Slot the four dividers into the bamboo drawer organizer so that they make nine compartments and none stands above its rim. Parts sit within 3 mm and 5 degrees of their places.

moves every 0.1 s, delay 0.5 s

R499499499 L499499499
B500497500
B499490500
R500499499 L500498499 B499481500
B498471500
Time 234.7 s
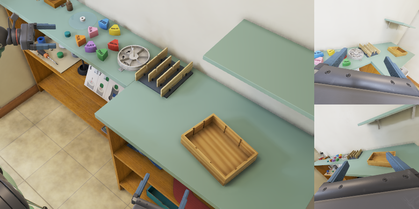C552 R507730351538507592592507461110e448844291 L398731513597514519519500402110e266820499

B498462500
B498454500
B497447500
B496442500
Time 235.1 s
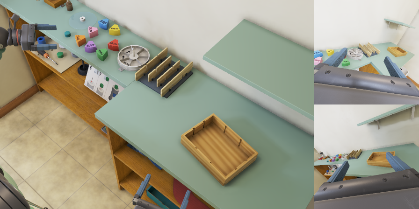C552 R511729347538507592592507461110e451844288 L401731510597514519519500402110e269820496

B496440500
B497438500
B497438500
B496439500
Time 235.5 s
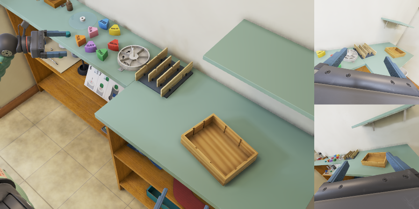C552 R527730333538507592592507461110e465844275 L417731495597514519519500402110e284820483

B496439500
B497445500
B497451500
B498458500
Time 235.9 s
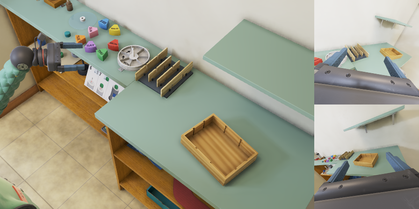C552 R547730315538507592592507461110e485844257 L437731477597514519519500402110e303820465

B498466500
B498474500
B499484500
hold
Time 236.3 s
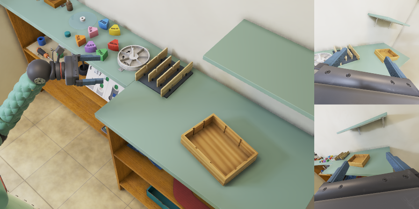C552 R563730300538507592592507462110e503844241 L453730462597514519520500402110e321820448

hold
hold
hold
hold
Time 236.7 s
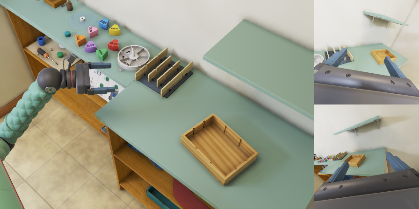C552 R571730292538507592592507462110e511844233 L461730454597514519520500402110e329820441

hold
hold
hold
L500501504500499501460
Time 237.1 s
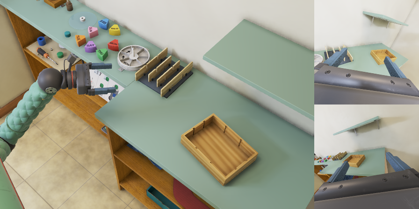C552 R571730293538507592592507461110e511844233 L461731455597514519519500402110e329820441

L503503508500498501460
L506506515499496502460
L509510523499494504460
L513514532499491506466
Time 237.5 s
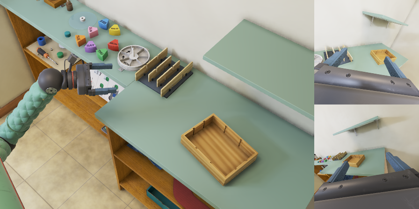C552 R571730293538507592592507462110e511844233 L461730455597514519519500402110e330820441

L516517538498489507500
L517519542497488507500
L517519544497488507500
L518520545497488508500
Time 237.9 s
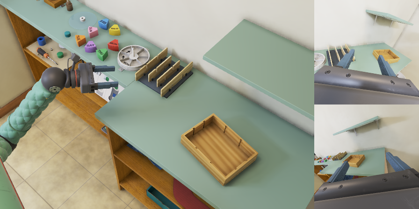C552 R571730293538507592592507461110e511844233 L465735463595519526527500404043e332820442

L518520545496488508500
L517520545496487507500
L517521545495487507500
L517521544495487507500
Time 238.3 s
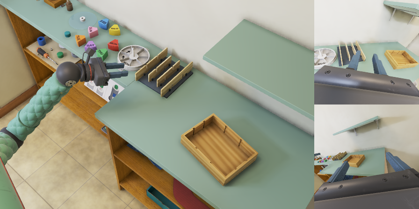C552 R571730293538507592592507461110e511844233 L472742480587529539541500409036e340819445

L517519544495487507500
L517520543495488506500
L516521540495489505500
L513521534496490504500
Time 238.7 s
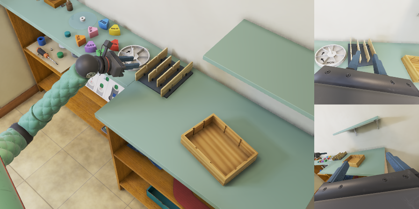C552 R571730293538507592592507461110e511844233 L481752499575541552557500418036e351816450

L511520528497492504500
L507517520497494503500e518500499
L505513513
L502510507499498500500
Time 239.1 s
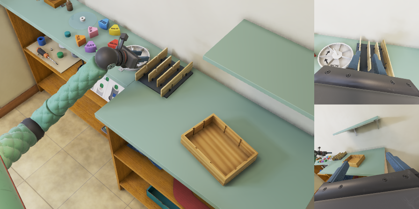C552 R571730293538507592592507462110e511844233 L489762518561552560570500429036e364812453

L500506503500499500500
L499502500
hold
hold
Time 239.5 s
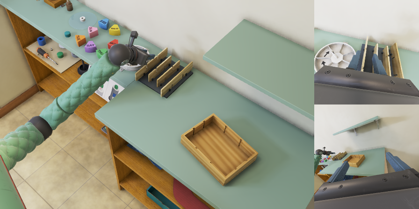C552 R571730293538507592592507462110e511844233 L493771528553557563577500436036e370812453

hold
hold
hold
L498497500
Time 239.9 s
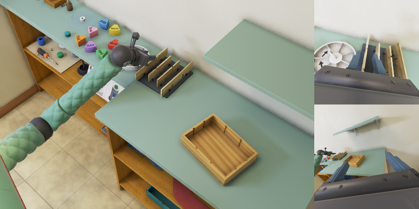C552 R571730293538507592592507461110e511844233 L493772528552557563577500436036e370813453

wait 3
Le496494505
Le484484514
Le477475520
Le476471521
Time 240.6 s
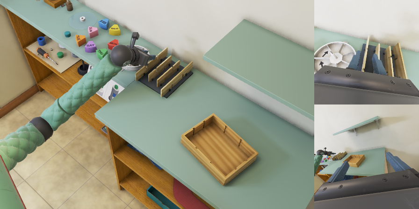C552 R571730293538507592592507462110e511844233 L493772528552557563577500436036e370812453

Le478470519
Le480470518
Le481469518
Le483469516
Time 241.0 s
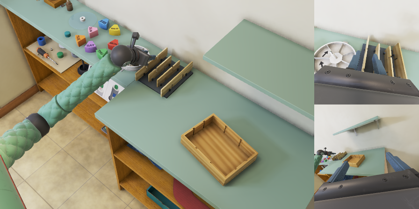C552 R571730293538507592592507462110e511844233 L493772528552557563577500436036e364806458

Le485469515
Le486468514
Le488468513
Le490468512
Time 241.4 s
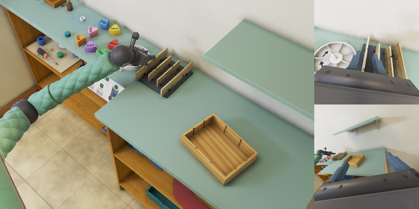C552 R571730293538507592592507461110e511844233 L493772528552557563577500436036e354793466

Le491469511
Le493469510
Le495469509
Le497471508
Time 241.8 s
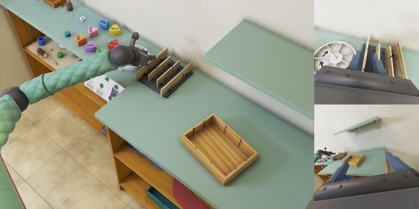C552 R571730293538507592592507461110e511844233 L493772528552557563577500436036e347779472

hold
hold
hold
hold
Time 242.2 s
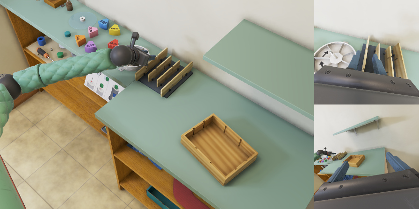C552 R571730293538507592592507461110e511844233 L493772528552557563577500436036e342765477

L500502501
L501506502
L504511504e507504500
L506515506
L506516505
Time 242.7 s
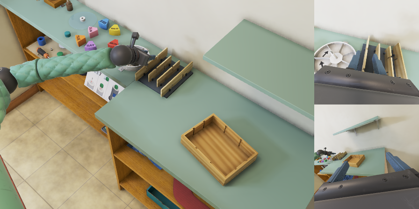C552 R571730293538507592592507462110e511844233 L493772528552557563577500436036e341761478

L504515503
L501509501
L499505500500501500464
L499501499
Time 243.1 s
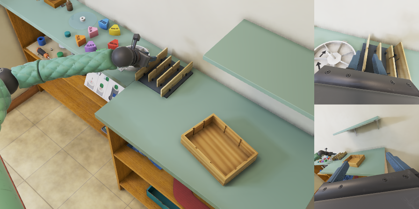C552 R571730293538507592592507461110e511844233 L495778531552557563577500436036e342762477

hold
hold
hold
hold
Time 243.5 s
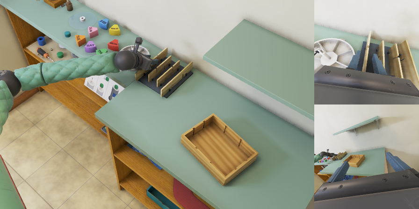C552 R571730293538507592592507462110e511844233 L496782532553557563576500435024e343764477

hold
L499495500
L499491500
L499485499
L500480498
L501474496500501500500
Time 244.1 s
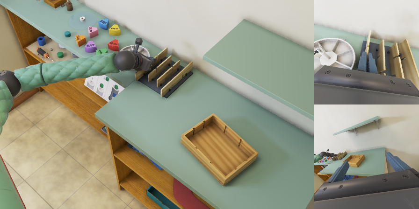C552 R571730293538507592592507462110e511844233 L496782531553557563576500435004e343764477

L504471492500503500500e506488504
L508473484500507500500e506487504
L513480475500510500500
L519486464500515499500
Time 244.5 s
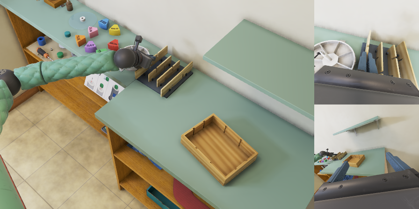C552 R571730293538507592592507462110e511844233 L496775531553558562576500435004e344762477

L523492456500519500500
L525496451499520500500e509500501
L527498447499522500500e511500501
L526498448500522500500e513501501
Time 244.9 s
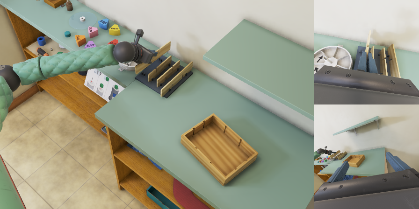C552 R571730293538507592592507461110e511844233 L501766523560557556568500427004e345758479

L526498447500522499500e516499502
L526499446500522499500
L525499446500523500500
L525499446499523500500
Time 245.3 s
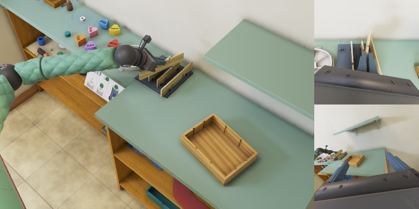C552 R571730293538507592592507461110e511844233 L511765504572558537546500411004e348757479

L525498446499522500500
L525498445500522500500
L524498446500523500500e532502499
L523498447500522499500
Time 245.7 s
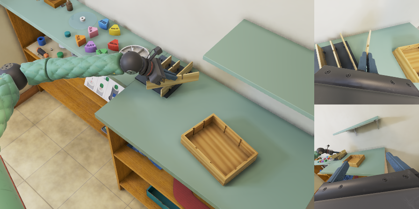C552 R571730293538507592592507461110e511844233 L523765481581558512514500401004e355757480

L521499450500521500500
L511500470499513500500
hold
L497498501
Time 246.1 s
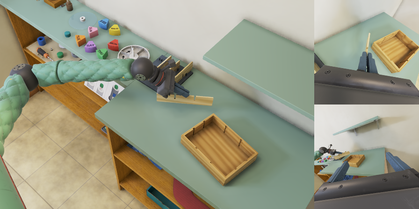C552 R571730293538507592592507461110e511844233 L534765457580558484481500402000e367758480

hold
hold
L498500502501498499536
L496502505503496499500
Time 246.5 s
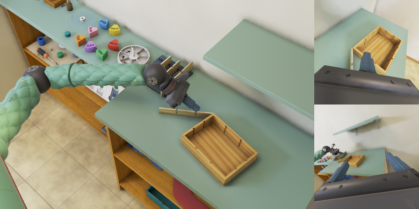C552 R571730293538507592592507462110e511844233 L540765444576557469462499407000e376759479

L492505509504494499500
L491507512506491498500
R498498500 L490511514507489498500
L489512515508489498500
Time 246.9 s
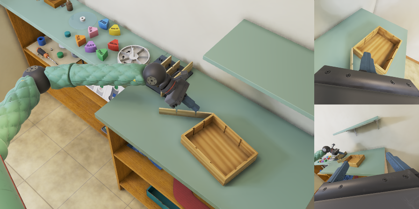C552 R571730293538507592592507461110e511844233 L540765445577557471464501407006e376759479

L490511513507491498500
L492509510505492498500
L494508507504494499500
L497505503
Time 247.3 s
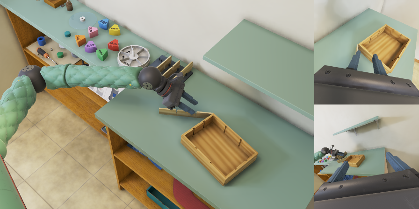C552 R571730293538507592592507462110e511844233 L537769449581557484475509404036e370759479

L498501501
hold
hold
hold
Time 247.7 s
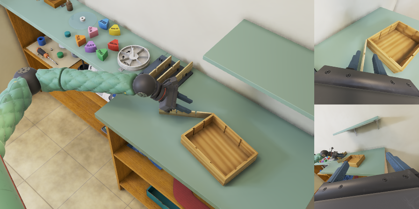C552 R571730293538507592592507461110e511844233 L534774454583556499487517402036e366762479

L499502500
L499506501
L499511502
L499515502500499500500
L499516502e502506498
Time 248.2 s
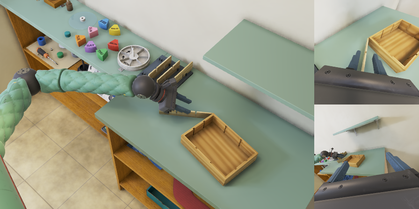C552 R571730293538507592592507462110e511844233 L533774454583556499487518402036e366763479

L500513502
L499508502
L499505501500500501464
hold
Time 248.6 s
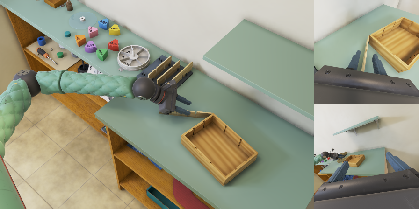C552 R571730293538507592592507462110e511844233 L533779455583556500488518402036e365765478

hold
hold
hold
hold
